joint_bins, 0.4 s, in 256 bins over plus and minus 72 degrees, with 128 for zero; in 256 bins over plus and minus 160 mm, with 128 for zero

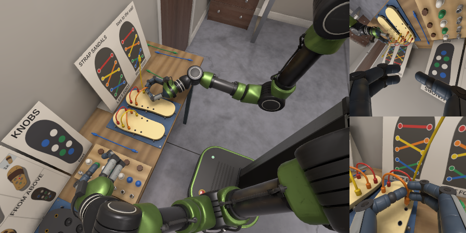R joints -1 -7 101 70 -56 13, 610 -92 897, 96 24 -17, 27 -95 18, 1, tips 0 -10 130, 12 8 131, -12 8 131. L joints 32 12 131 30 -98 -118, 528 301 1083, 47 -71 -53, 62 69 -37, 26, tips 0 22 129, 12 -21 130, -12 -21 130. Torso joints 597. Base. Camera 303 363 1586, 16 -46 -87, -93 -37 3

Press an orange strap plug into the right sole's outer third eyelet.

128 128 126 129 129 126 0 128 128 128 128 128 128 128 128 128 128 128 128 128 128 128 54 128 128 128 128 128 128 128 128 128 128 128 128 128
